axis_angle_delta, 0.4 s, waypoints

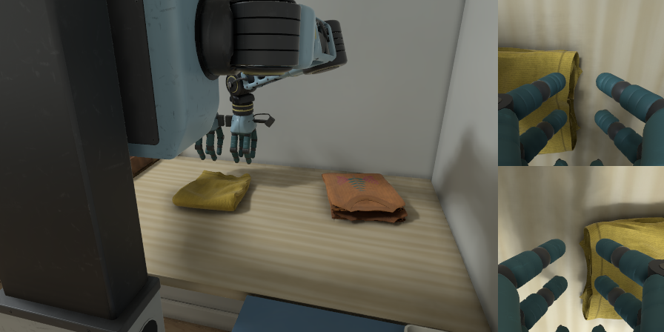R 531 -62 83, 5 0 -100, -100 0 -5, 24, tips 18 -20 131, 19 20 131, -19 20 131, -19 -20 131. L 532 46 83, 6 0 -100, 100 1 6, 24, tips 19 20 131, 19 -20 131, -19 -20 131, -19 21 131. Base. Camera -437 -362 465, 89 26 -38, 28 -96 -2

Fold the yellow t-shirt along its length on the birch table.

right position: -16.7 -0.1 1.3; rotation: -0.03 1.00 -0.01 3.2; gripper: 2.4; thumb: 0.0 0.0 0.0; index: 0.0 0.1 0.0; middle: 0.0 0.1 0.0; ring: 0.0 0.0 0.0
left position: -16.7 -0.2 1.4; rotation: -0.06 1.00 -0.02 3.2; gripper: 2.4; thumb: 0.0 0.0 0.0; index: 0.0 0.0 0.0; middle: 0.0 0.0 0.0; ring: 0.0 0.0 0.0
base: 0.0 0.0 0.0
